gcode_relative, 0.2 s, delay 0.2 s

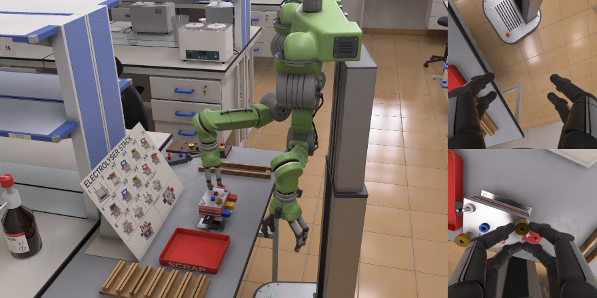R 362 22 121, -7 -1 -100, 16 -99 0, 19, tips 18 -18 147, 18 17 147, -18 6 143, -18 -7 143. L 114 348 131, 0 0 -100, -83 56 0, 93, tips 18 54 147, 18 -54 147, -18 -55 146, -18 55 147. Base. Camera 180 1517 1076, 8 -88 -48, -100 -8 -4

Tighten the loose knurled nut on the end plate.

T1 G91 G1 X-0.3 Y-0.1 Z0.1 A0.0 B0.0 C0.0 S26.2
T1 M100 (thumb) -0.1 -3.5 0.3
T1 M100 (index) 0.0 2.6 0.2
T1 M100 (middle) 0.0 3.0 0.4
T1 M100 (ring) 0.0 -3.0 0.4
T2 G91 G1 X-0.4 Y-0.1 Z0.1 A0.0 B0.0 C0.0 S92.9
